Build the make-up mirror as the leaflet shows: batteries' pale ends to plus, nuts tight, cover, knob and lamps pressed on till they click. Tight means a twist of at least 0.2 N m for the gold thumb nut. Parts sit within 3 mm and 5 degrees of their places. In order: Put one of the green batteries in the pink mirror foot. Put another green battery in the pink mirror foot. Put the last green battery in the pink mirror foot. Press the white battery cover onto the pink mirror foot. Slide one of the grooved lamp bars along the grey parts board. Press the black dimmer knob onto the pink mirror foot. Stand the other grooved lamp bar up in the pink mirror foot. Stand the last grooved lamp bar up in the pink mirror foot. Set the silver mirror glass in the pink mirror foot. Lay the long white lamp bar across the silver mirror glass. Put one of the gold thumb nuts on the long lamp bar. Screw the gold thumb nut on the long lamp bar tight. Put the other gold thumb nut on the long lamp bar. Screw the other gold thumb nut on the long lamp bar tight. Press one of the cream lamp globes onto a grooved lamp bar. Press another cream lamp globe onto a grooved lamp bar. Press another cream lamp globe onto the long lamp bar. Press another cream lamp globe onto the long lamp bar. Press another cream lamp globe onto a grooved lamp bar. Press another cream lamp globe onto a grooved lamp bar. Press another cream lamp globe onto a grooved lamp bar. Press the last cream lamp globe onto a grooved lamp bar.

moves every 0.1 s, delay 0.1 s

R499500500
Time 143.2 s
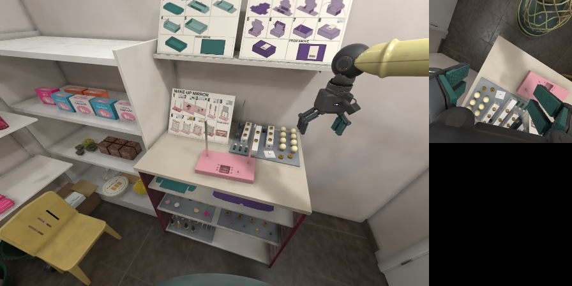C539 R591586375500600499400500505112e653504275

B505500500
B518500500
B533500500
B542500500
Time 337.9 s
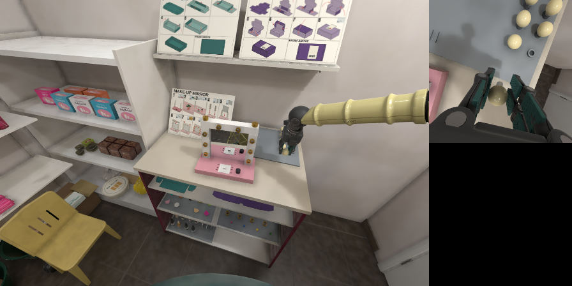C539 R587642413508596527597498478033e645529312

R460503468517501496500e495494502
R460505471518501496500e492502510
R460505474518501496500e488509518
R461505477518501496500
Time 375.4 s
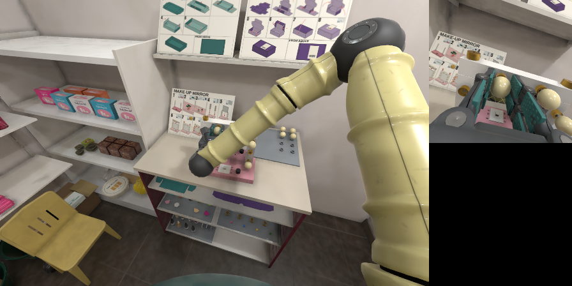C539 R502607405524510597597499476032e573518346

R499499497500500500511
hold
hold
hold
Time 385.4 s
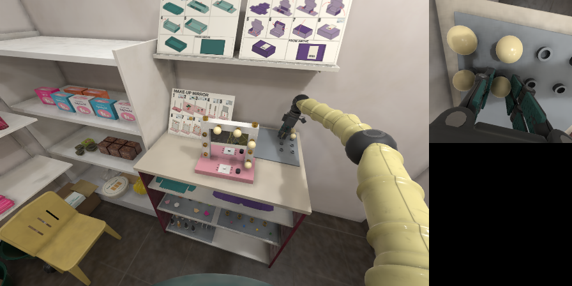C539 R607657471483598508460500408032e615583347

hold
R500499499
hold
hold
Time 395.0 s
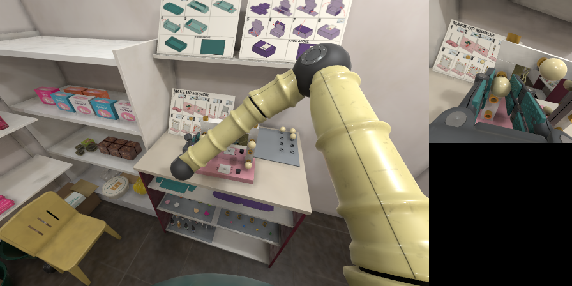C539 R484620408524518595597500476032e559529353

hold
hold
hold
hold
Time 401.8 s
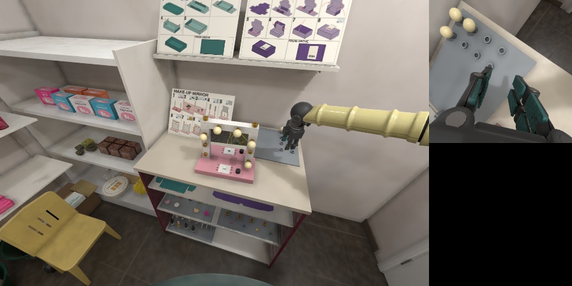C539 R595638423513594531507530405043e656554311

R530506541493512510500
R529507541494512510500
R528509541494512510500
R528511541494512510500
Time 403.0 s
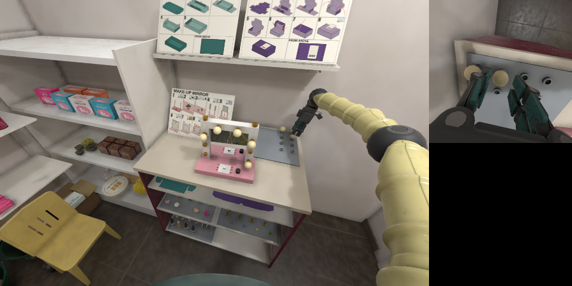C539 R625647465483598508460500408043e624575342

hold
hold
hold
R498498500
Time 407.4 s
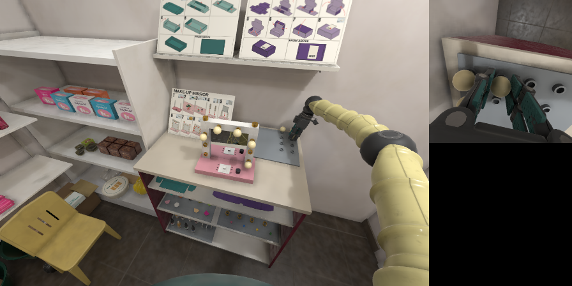C539 R623657466483598508460501408032e623580343

hold
hold
hold
hold
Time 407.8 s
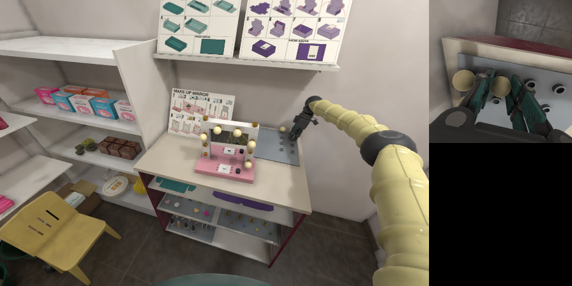C539 R623657466483598508460501408032e623580343

hold
hold
hold
hold
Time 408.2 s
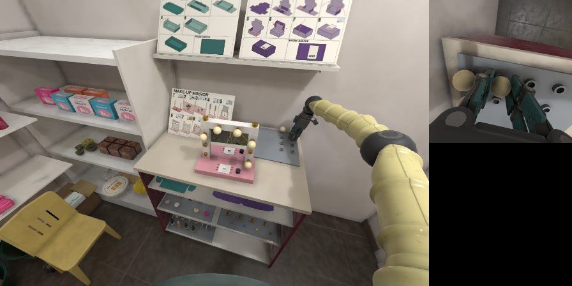C539 R623657466483598508460501408032e623580343

hold
hold
hold
hold
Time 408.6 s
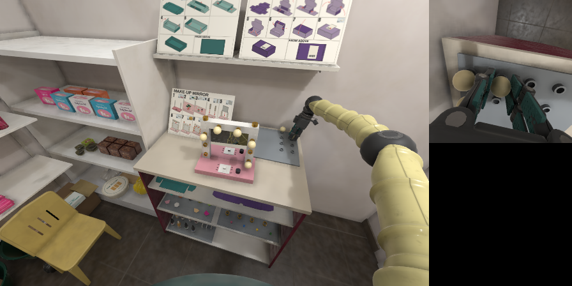C539 R623657466483598508460501408032e623580343

hold
hold
hold
R499487499
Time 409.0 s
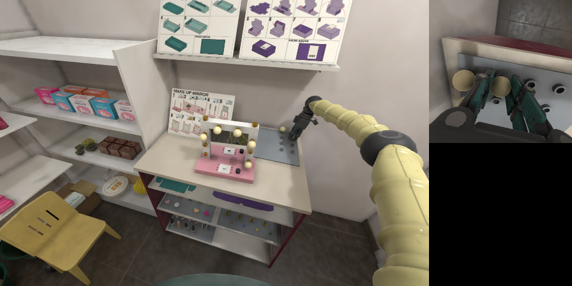C539 R623657466483598508460501408032e623580343

R498476497500499499500
R493476487502496496500
R487485476503494494500
R485489470504492493500
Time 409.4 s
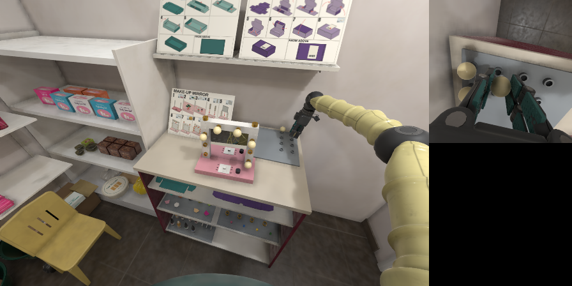C539 R621650462487599509463504407032e628574340

R482490465504490492500e536479467
R477491459505489491500
R474491455505488489500
R472491454506487488500
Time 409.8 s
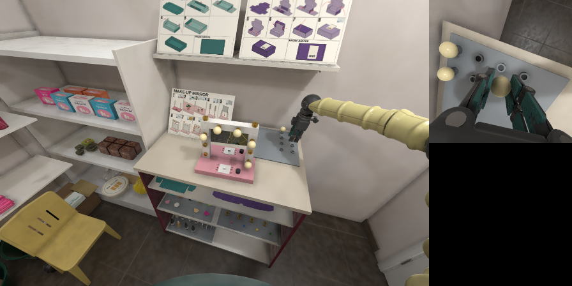C539 R614647448497599515476514404032e644564325

R470493455506487488500
R469494455506487488500e516486478
R467493457506487488500e512488482
R465494458507488488500e508490487
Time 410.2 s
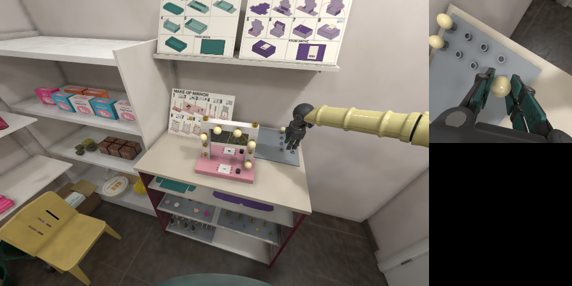C539 R600644426513595528502528404032e654556314

R463495459507488488500
R461495461507488487500
R459496463507488487500
R457497466508488487500
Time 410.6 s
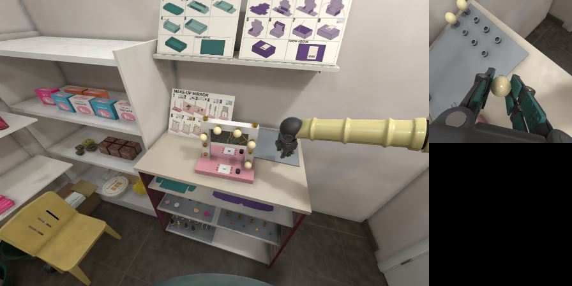C539 R584641408524587542525536410032e656552310

R456497468508489487500
R454497470508489487500
R452497473508489487500
R451498476508489487500
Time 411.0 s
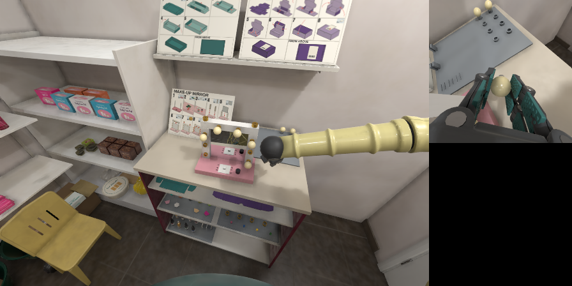C539 R565640394531576558547540422032e649547317

R449499480508489487500
R447499484508489487500
R446499489508490487500
R445499493508490486500
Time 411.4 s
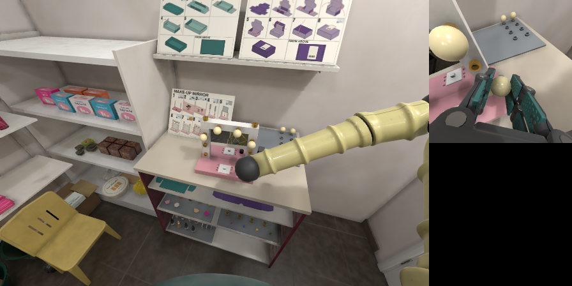C539 R543639386534561572567537436032e629543333

R445498498508490486500
R445498503508490486500
R446498509507490486500
R447497514507490485500e431495520
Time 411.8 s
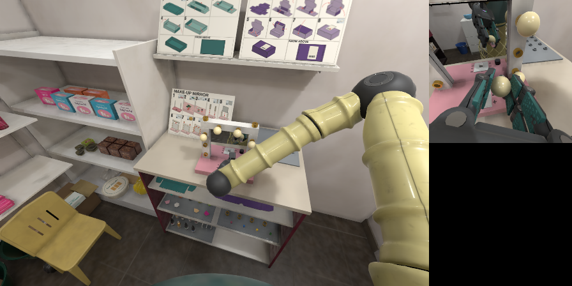C539 R519639386534544583583528452032e599542349

R448497518507490485500e431493514
R448496521507490485500e436495510
R450496524506490485500e439495505
R454497527506491486500e445494502
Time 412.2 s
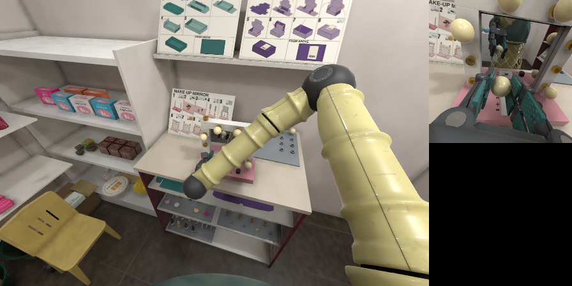C539 R499637393530530591593514465032e570540356

R466497526505493489500
R482498522502495493500
R494499514
R501499506500499500500
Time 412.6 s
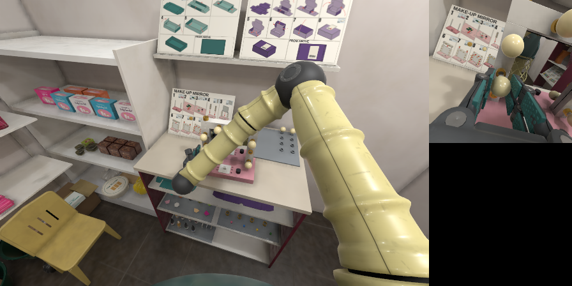C539 R484636404524518595597499475032e552538356

hold
hold
R500500499
hold
R501501500
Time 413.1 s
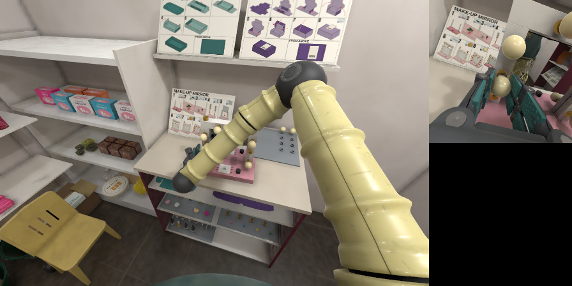C539 R484636405524518595597500476032e552538356

R501501500
hold
hold
R501500501
R501501504500499500500
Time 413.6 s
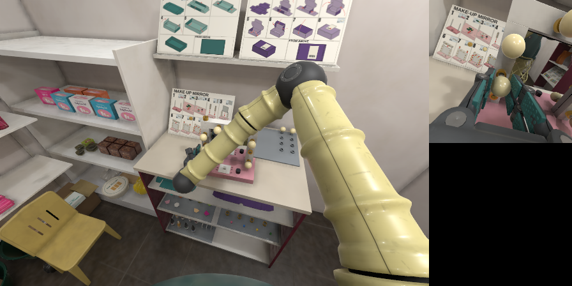C539 R484636405524518595597500476032e552538357

R501501506
R501500507
R501499505
hold
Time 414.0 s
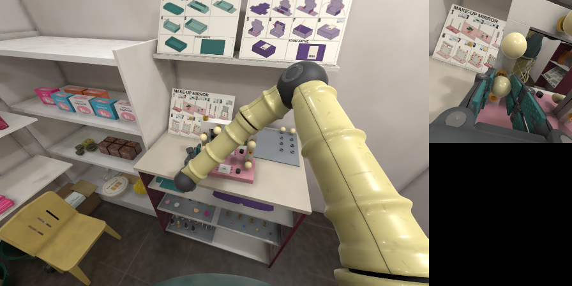C539 R485637407523519595597500476032e553539357

hold
R499499500
R498499496
R499500495
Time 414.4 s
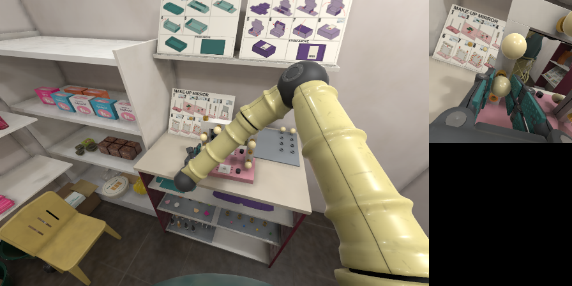C539 R484637406523519595597500476032e553538356

hold
hold
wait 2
R499500499
hold
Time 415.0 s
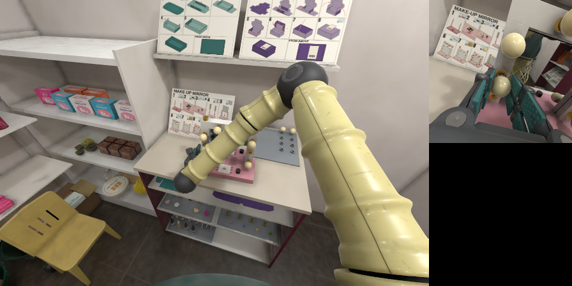C539 R484637405523518596597500477032e553539357

R499499500
hold
hold
R500500500
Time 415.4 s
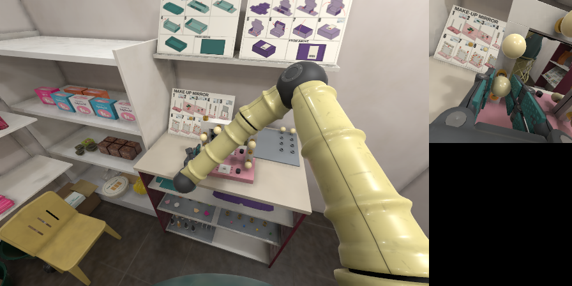C539 R484637405523518596597500477032e553539357

hold
R500500501
R500500503
R500500504
R501499503
R501498502
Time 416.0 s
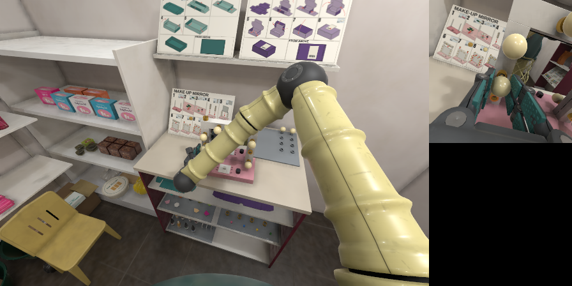C539 R484637406523518596597500476032e553539357

R500498501
R498499500
R498500500
R498501500
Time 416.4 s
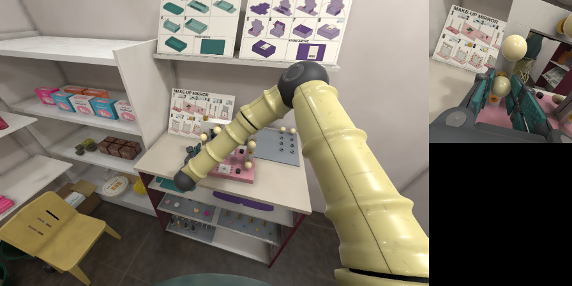C539 R484636407523519595597500476032e553538357

R499502500
hold
R500502500
R501501499
